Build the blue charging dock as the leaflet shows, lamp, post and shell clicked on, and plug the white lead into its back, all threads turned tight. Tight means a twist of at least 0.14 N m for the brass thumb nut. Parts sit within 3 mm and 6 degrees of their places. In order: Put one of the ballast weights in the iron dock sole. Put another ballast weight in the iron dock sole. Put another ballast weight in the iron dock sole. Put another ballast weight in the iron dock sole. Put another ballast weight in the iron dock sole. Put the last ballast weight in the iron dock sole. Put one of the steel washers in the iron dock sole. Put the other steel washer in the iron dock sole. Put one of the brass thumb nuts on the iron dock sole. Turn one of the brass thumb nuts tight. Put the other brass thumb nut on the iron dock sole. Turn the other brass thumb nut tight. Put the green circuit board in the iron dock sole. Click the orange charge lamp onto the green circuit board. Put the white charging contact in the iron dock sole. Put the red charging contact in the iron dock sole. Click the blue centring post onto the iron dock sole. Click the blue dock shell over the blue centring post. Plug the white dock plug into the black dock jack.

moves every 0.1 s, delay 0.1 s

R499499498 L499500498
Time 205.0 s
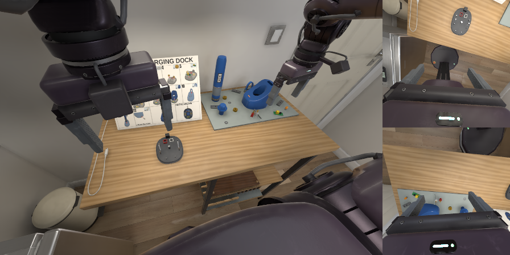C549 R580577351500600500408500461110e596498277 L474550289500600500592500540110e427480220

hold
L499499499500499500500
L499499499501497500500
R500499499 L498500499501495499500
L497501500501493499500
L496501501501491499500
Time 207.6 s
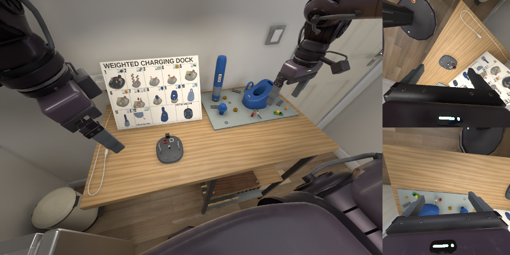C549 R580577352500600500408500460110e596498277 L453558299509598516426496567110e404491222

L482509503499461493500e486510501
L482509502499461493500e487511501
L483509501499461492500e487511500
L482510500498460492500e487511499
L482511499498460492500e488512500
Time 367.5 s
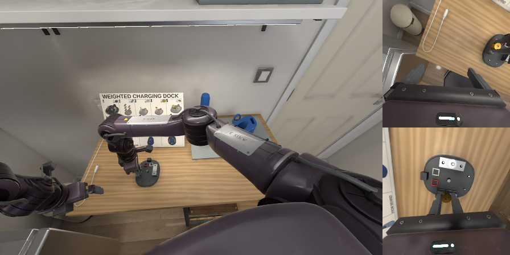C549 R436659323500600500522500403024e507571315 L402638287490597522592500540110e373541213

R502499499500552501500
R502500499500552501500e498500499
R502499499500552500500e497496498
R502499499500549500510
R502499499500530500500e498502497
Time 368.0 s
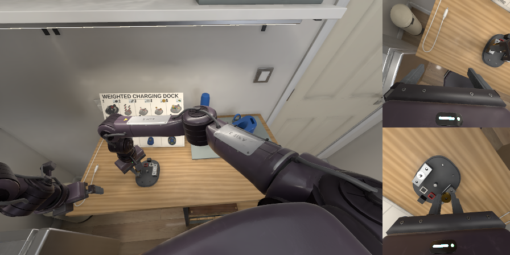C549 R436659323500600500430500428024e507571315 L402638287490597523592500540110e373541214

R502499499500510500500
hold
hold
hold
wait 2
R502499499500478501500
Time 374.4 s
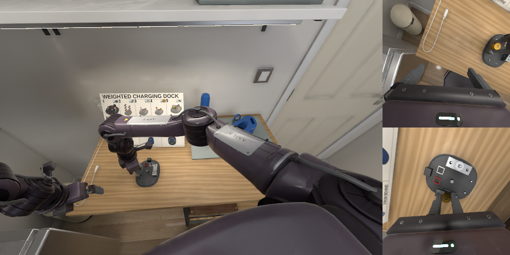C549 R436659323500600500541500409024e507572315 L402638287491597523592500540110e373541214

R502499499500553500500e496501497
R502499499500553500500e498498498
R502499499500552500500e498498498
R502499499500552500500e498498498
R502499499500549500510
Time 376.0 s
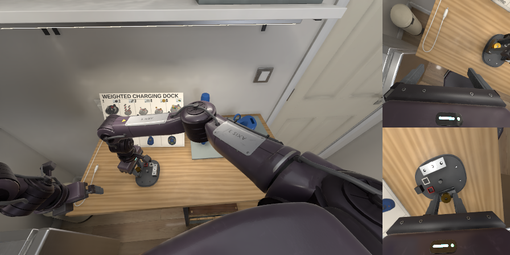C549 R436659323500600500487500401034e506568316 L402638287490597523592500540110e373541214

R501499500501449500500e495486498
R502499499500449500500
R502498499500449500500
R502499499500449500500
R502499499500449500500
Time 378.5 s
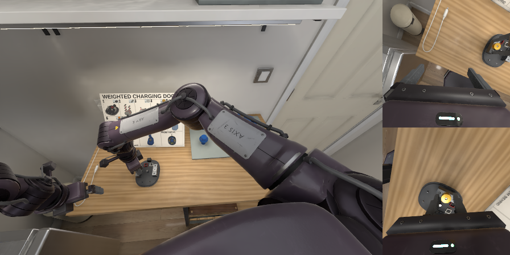C549 R436659323500600500442500581034e502555314 L402638287490597523592500540110e373541214

hold
hold
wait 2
R502499499500522501500
R502499499500544501500
R502499499500550500500
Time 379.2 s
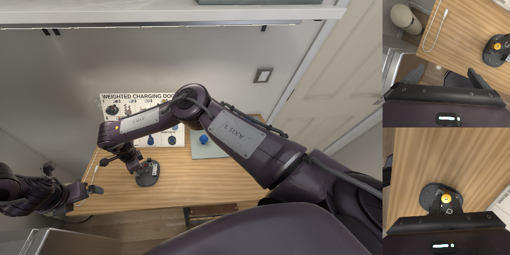C549 R436659323500600500454500589024e503556315 L402638287491597523592500540110e373541214

R502499499500550500500
R502499499500550501500
R502499499500550501500
R502499499500551500500
R502499499500551500500
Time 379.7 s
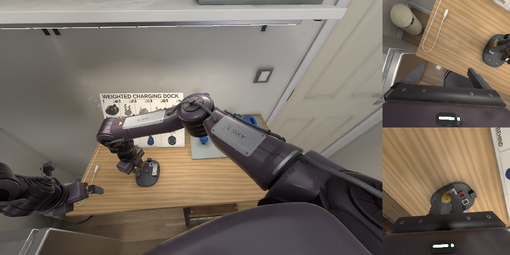C549 R436659323500600501547500589024e505563316 L402638287491597523592500540110e373541213

R502499499500550500500
R502499499500550501500
R502500499500550501500
R502501499499550500500
R502501499499551501500
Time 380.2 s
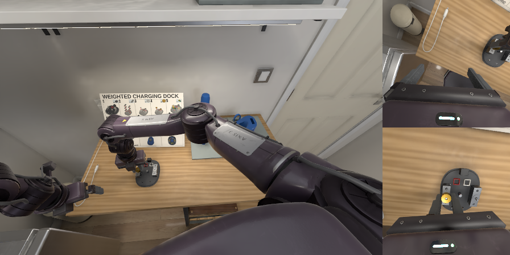C549 R436659323500600501599500511024e507570315 L402638287491597523592500540110e373541214

R502502499500550501500e498504498
R502502499500550500500
R502503499500551500500e497501497
R502503499500550500500
R502503499500548500500e498500498
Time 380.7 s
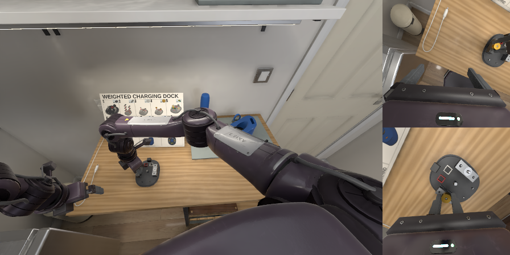C549 R436659324500600500565500424024e507572315 L402638287490597523592500540110e372541214

R502503499500542500500
R502503499500534500500e499500498
R502503499500530500500
R502503499500529500500
R502503499500529501500e498501499
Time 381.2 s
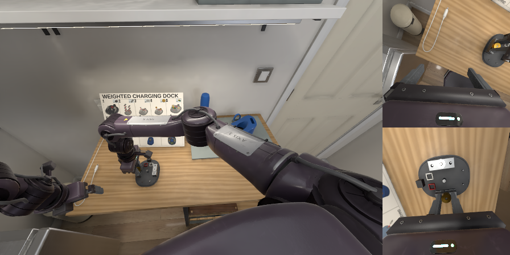C549 R436659324500600500496500400024e507572315 L402637287490597523592500540110e372541214

R502503499500529501500e497496500
R502503499500530500500
R502503499500528500500
R502503499500518500500
R502499499500493500500
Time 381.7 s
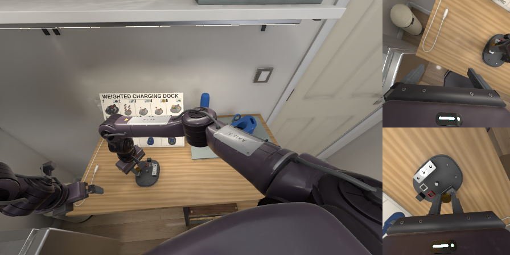C549 R436659324500600500445500417024e507572315 L402638287490597523592500540110e372541214

hold
hold
hold
hold
R501499500500500500510
R501499500500500500508
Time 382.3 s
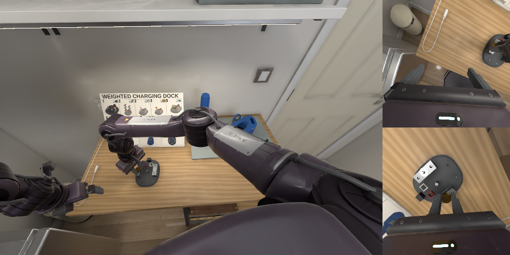C549 R436659323500600500450500414024e507572315 L402638287490597523592500540110e373541214

hold
hold
R502499499
hold
hold
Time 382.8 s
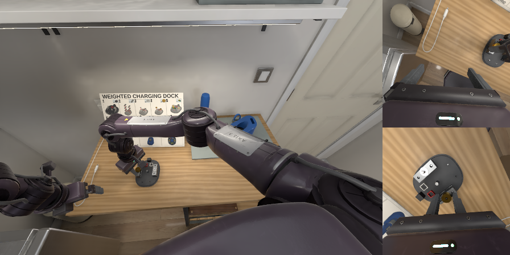C549 R436659324500600500450500414032e507572314 L402638287491597522592500540110e373541214

hold
R501492499e498493500
R503484500e500485504
R513478506501499501500e513478514
R524475513501498502500e524475521
R536478520501497503500e537472525
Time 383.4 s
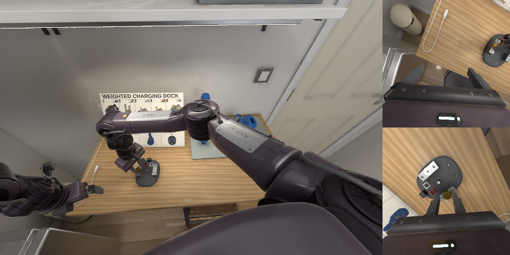C549 R438653325499600501450501413032e510566318 L402638287491597523592500540110e373541214

R545484525502497503500e545468523
R548489526502496503500e547470518
R547492526501496504503e549479515
R547495526501496504500e551489510
R546495526502495504500
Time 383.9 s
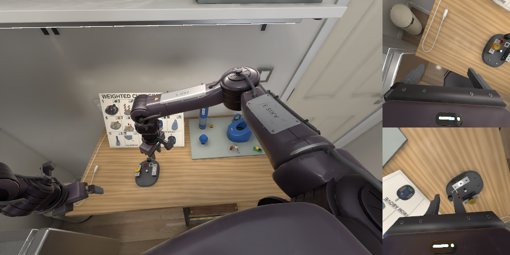C549 R461646338493600504456500410032e535551330 L402638286491597522592500540110e372541213

R548498526502495504500
R547498527502495505500
R547499527501495504500
R547499527501495503503e541495492
R546499528501496503500
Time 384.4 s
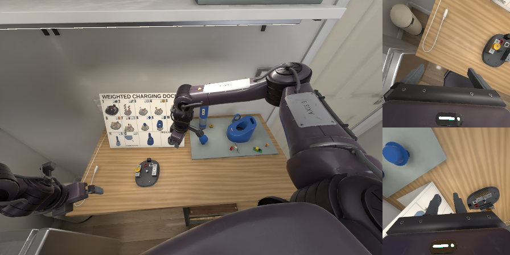C549 R486644353484598506465500406035e564549330 L402638286491597523592500540110e372541213

R546498528501496503500
R546499528501495503500
R546499528501495503500
R545500529501495503500e518498491
R543501531501495503503
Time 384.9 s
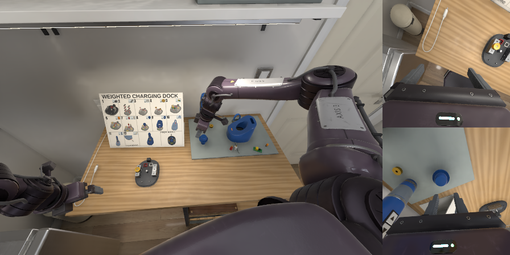C549 R511644369477597506474500404038e583548323 L402637287490597523592500540110e372541213

R539503534501494503500
R534507537501493503500
R522513541501493504500
R509518543501494505500
R502522532501495504500
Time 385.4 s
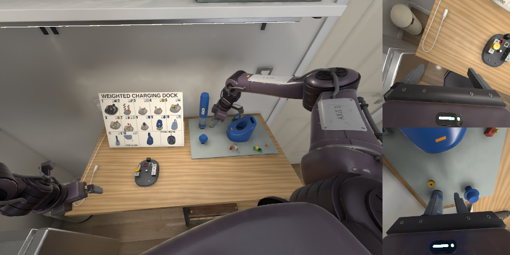C549 R530647390470595504486499401041e582550324 L402637287490597522592500540110e371541213

R499522519501497502500
R499515507501499501500
R500508500
hold
R500500498
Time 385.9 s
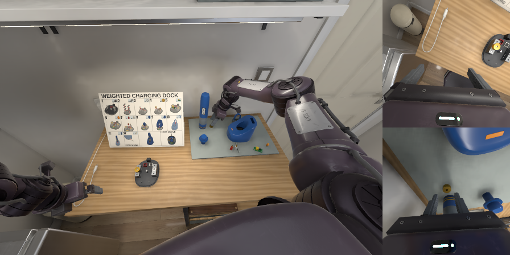C549 R531657400466594503491500400041e570558328 L402637286490597522592500540110e372541212

hold
hold
hold
hold
R500499497
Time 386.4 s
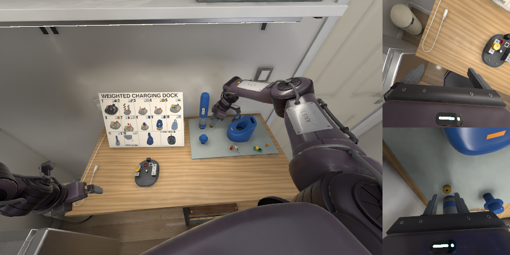C549 R531657400466594503491500400041e570558328 L402637286490597522592500540110e372541213

R499499497
hold
hold
R500502498500502500500
R500506498500504500500
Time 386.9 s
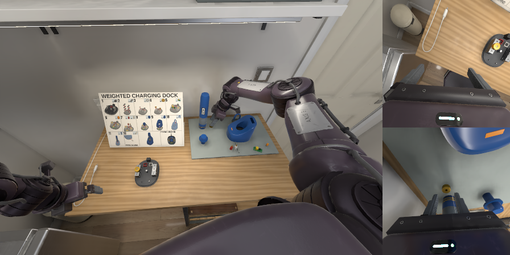C549 R531657400466594503491500400041e570558328 L402637286490597522592500540110e372541213

R500511498501503500500
R500514498501502500500
R500511498
R500506498
hold
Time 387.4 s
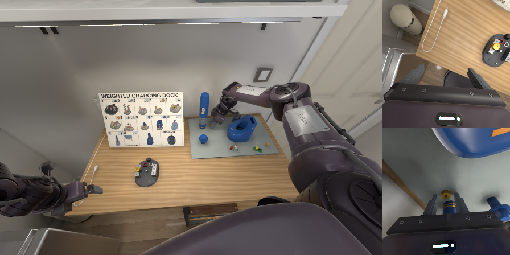C549 R530663400466594505486500401041e569562328 L402637286490597522592500540110e372541213

hold
R500499499500500500460
hold
hold
hold
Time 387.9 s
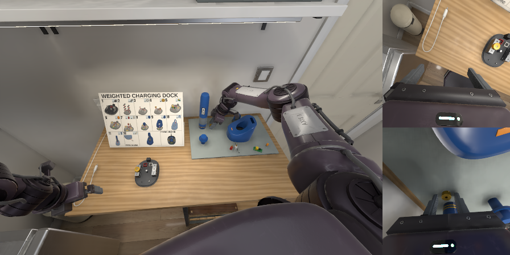C549 R530664400466594505486500401041e569562328 L402637286490597522592500540110e372541213

hold
hold
hold
hold
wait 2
R501493498
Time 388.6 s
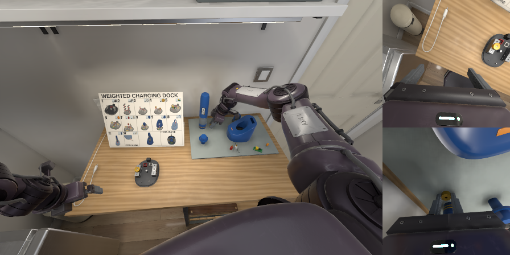C549 R530664400466594505486500401024e569562328 L402637286490597522592500540110e372541213

R500487496
R500478488500497500500e511483497
R500470477500493500500e521475495
R499468465500489500500
R496472455499486500500
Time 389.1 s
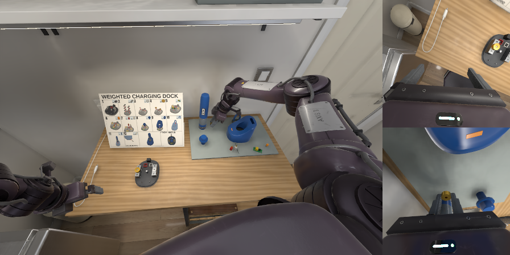C549 R530654393466594503493501400024e576555326 L402637286490597522592500540110e372541213

R486476453499484500500
R476482455499483500500
R467487459499483500500
R462490462500484500500e488491505
R459492465500484500500
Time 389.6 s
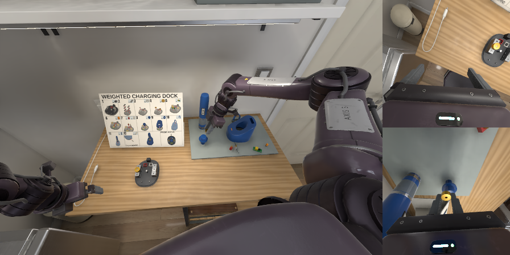C549 R518644370466594492524500403024e586548321 L402637287490597522592500540110e371541213

R457493467500484500500
R457495467499484500500
R457495467500484500500
R458496468500484500500
R459497468500484500500e463496510
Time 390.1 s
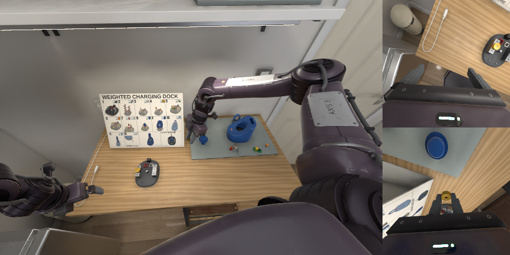C549 R494642352471594482552500415024e575546326 L402638286490597522592500540110e372541213

R458500468500484500500e459497509
R458503469500483500500e457501508
R458507469500483501500e453502505
R460510469500483501500e452504502
R461512469500483500500
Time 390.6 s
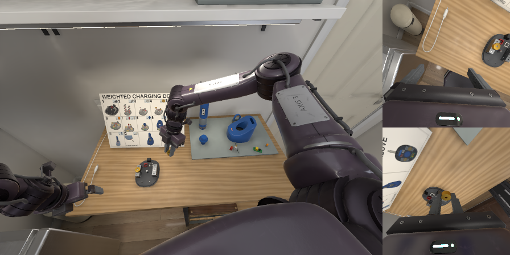C549 R471643335478594474577500436024e554544331 L402638286490597522592500540110e372541213

R463513471500485500500
R472516478500488501500
R483517486500492501500
R493514493
R500508498
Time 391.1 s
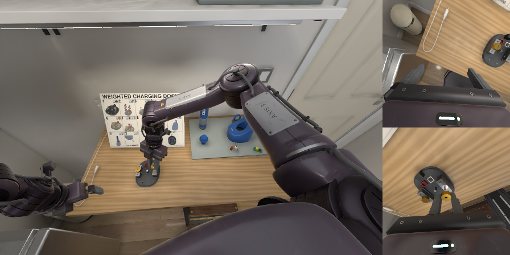C549 R455652323485594469589500455024e532550329 L402638287491597523592500540110e373541213

hold
R502500500
hold
hold
hold
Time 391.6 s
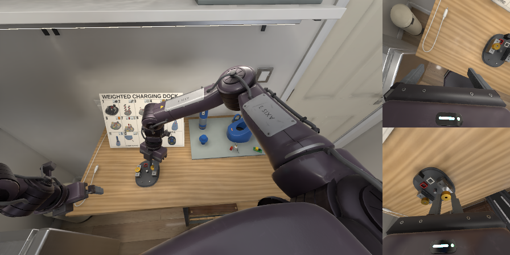C549 R455654323485594469589500455024e531551329 L402638286490597523592500540110e372541213

hold
R503499500
R503499501
hold
hold
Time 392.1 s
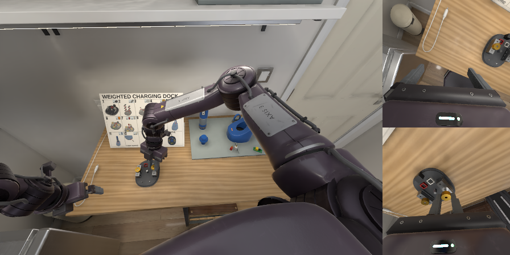C549 R455654323485594469589500455024e531551329 L402638287490597523592500540110e372541213

hold
R501501499500499500500
R501503499
R501503500
R502502500
R502501499
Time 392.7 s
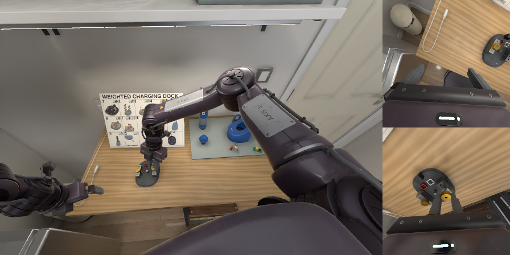C549 R455655323485594469590500456024e530552329 L402638287490597523592500540110e372541213

hold
hold
hold
R501499499501500501500
R501500499
R501502500500500501500
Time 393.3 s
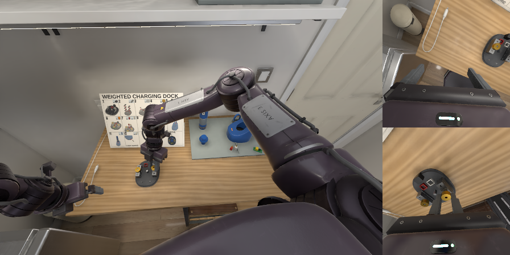C549 R455656323484594470590501456024e531552329 L402638287491597523592500540110e372541213

R502504500
R502504499
R501503499
hold
hold
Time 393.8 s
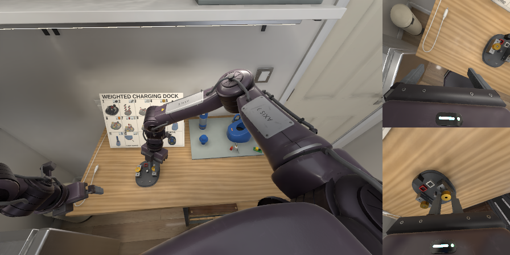C549 R455657323484594470590501456024e531553329 L402638287490597523592500540110e372541213

R501500499500500500510
hold
hold
hold
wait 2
R502499500502500499500
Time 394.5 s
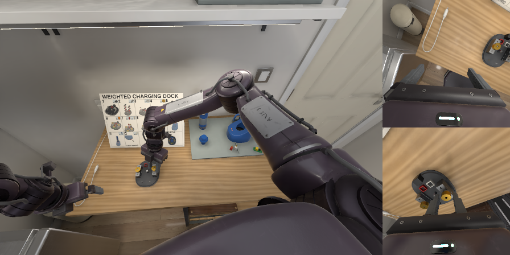C549 R455658323484594469590501456034e530554329 L402638287491597522592500540110e372541213

R502499500507500497500
R502500500512500494500
R502500501515500492500
R502500501516499493500
R502500501514499494500
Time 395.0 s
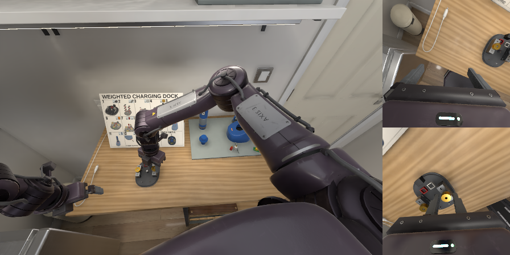C549 R455658324493599488590501456034e525550327 L402638286490597523592500540110e372541213

R503500500510500495500
R502499501506500497500
R502499500502500499500
R502499500
R502499499500500500467
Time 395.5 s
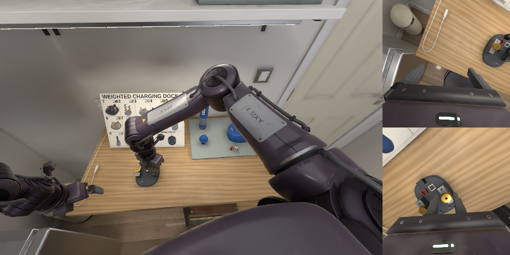C549 R456658325500600501590501457034e519548325 L402638287490597523592500540110e372541214

R501499499
hold
hold
hold
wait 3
R501500499499521501500e502506501
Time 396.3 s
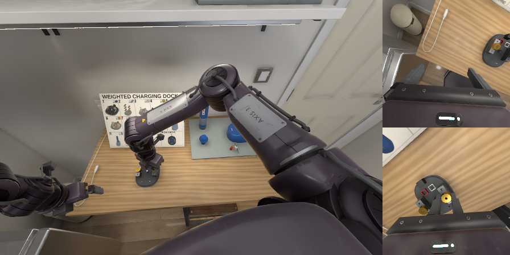C549 R455658325500600501590501457024e519548325 L402638287490597523592500540110e372541213

R501500499499543501500
R501500499500550500500
R501500499500550500500e504516501
R501500499499549501500
R501500499500549501500
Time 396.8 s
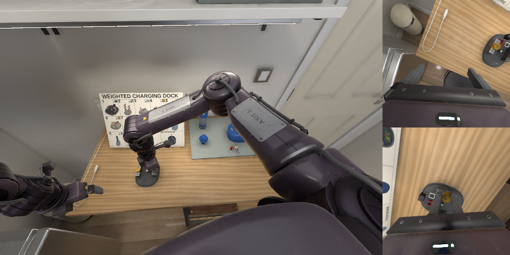C549 R455657324500600501541501409024e521554326 L402637287490597522592500540110e372541213

R501500499500550501500e503514500
R501500499499550501500
R501500499500549501500
R501500499500546501510
R501500499499529501500
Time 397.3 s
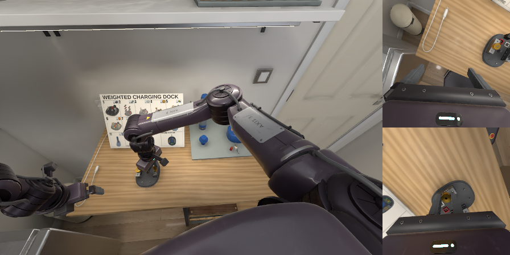C549 R455659324500600501449501414024e524563326 L402639287491597522592500540110e372541214

hold
hold
hold
R502500500500500500500
R502499500
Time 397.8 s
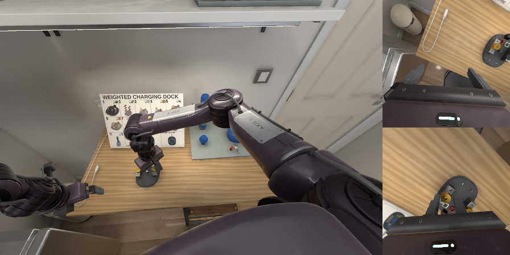C549 R455659324500600500429500430034e525565326 L402639287491597523592500540110e372541214

hold
hold
R501499499500477500500e495491500
R501499499500454500500
R501499499500447500500
R502499499500447500500e494485499
